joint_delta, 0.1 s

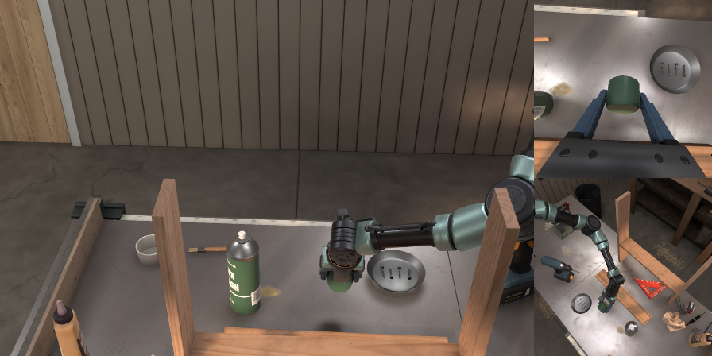R joints -24 53 110 75 -88 -59 -93, 335 -246 76, -34 -34 -88, -68 73 -2, 57. Torso joints 869. Camera 1096 431 1113, -51 -61 -61, -76 65 -2

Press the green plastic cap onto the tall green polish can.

R533556518574577490385498
